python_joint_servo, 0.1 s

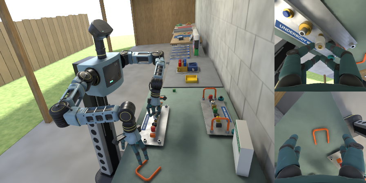R joints 53 73 -51 97 -99 93 44, 459 -417 1020, 0 1 -100, -91 42 0, 112, tips 18 -65 131, 19 65 131, -19 65 131, -19 -65 131. L joints 89 17 -105 95 -81 67 36, 395 -31 964, -15 -17 -97, 77 -64 0, 22, tips 19 19 131, 19 -20 131, -19 -7 127, -19 6 127. Torso joints 783. Base. Camera 797 -918 1607, -44 79 -43, 89 43 -12
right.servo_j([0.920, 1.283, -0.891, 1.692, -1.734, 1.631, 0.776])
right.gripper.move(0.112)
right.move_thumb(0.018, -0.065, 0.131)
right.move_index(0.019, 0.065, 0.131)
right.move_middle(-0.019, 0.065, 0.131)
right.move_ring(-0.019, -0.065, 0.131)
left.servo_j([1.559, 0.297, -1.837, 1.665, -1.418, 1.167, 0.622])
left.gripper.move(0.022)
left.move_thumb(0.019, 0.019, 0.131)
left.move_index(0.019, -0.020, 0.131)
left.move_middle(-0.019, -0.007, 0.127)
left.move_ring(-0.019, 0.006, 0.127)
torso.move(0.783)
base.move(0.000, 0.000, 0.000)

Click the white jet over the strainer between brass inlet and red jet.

right.move_thumb(0.019, -0.064, 0.131)
right.move_index(0.019, 0.064, 0.131)
left.servo_j([1.551, 0.288, -1.841, 1.655, -1.423, 1.161, 0.622])
left.gripper.move(0.007)
left.move_thumb(0.019, 0.008, 0.127)
left.move_index(0.019, -0.002, 0.125)
left.move_middle(-0.019, -0.003, 0.126)
left.move_ring(-0.019, 0.002, 0.126)
